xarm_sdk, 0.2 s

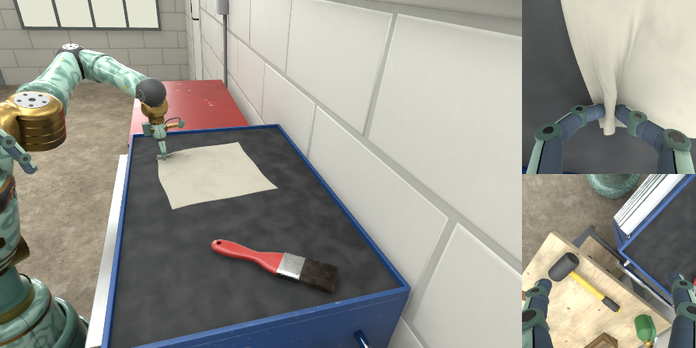R 384 -57 256, 0 0 -100, 0 100 0, 83, tips 0 -50 96, 0 49 97. L 136 398 7, 4 4 -100, 80 -60 1, 5, tips 0 9 92, 0 -7 93. Camera 712 -141 425, -40 75 -52, 87 49 4
right.set_servo_cartesian([384.5, -57.5, 256.5, -179.9, -0.1, 180.0])
right.set_gripper_position(850)
right.move_thumb(0.0, -49.5, 96.4)
right.move_index(0.0, 49.0, 96.9)
left.set_servo_cartesian([135.9, 397.8, 6.6, 179.6, -2.9, 53.3])
left.set_gripper_position(49)
left.move_thumb(0.0, 8.8, 92.4)
left.move_index(0.0, -6.9, 92.6)

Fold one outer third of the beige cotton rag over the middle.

right.set_servo_cartesian([383.6, -57.9, 257.3, -179.9, -0.1, 179.9])
left.set_servo_cartesian([135.5, 398.0, 5.1, 179.7, -2.9, 53.3])
left.set_gripper_position(0)
left.move_thumb(0.0, 7.9, 94.1)
left.move_index(0.0, -4.9, 93.2)
